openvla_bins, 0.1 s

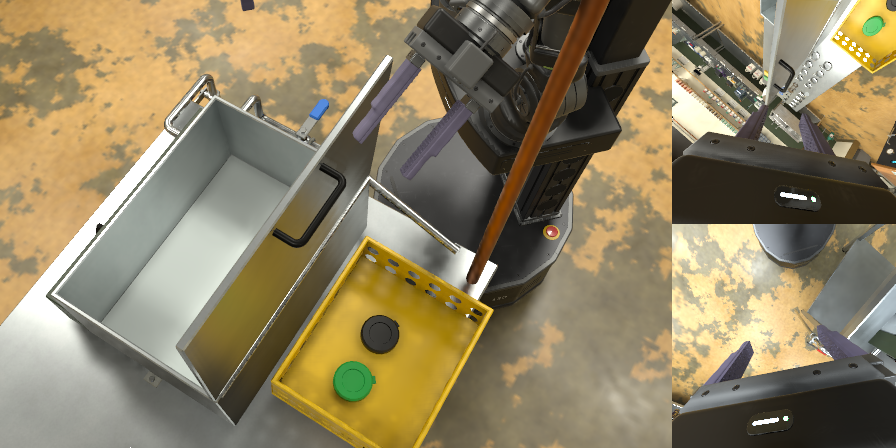R -186 -480 1439, 1 42 91, 23 88 -41, 110. L 55 -80 777, -62 75 24, 78 56 26, 55. Camera 2167, -1 -42 -91

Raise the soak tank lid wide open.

done
